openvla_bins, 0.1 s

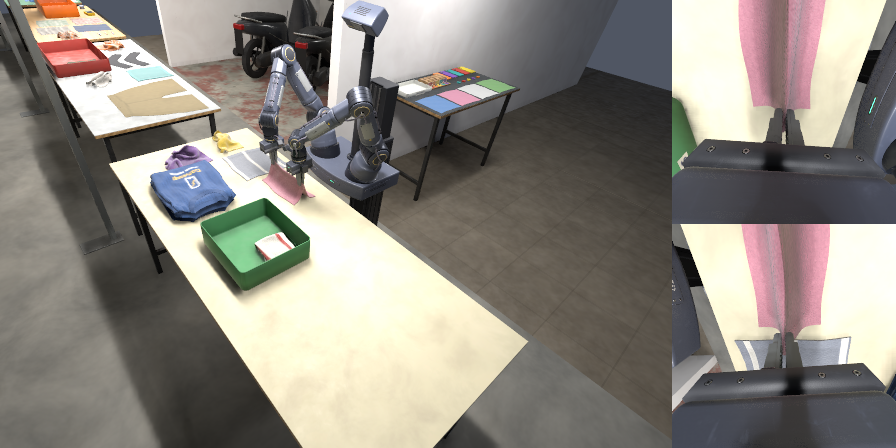R -304 -308 1807, -1 73 69, -77 44 -47, 5. L -162 -191 1684, -1 72 69, 77 -44 47, 5. Base. Camera 1045, 8 -76 -64

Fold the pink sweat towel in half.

131 121 125 131 131 125 0 131 121 125 130 131 125 0 128 128 128
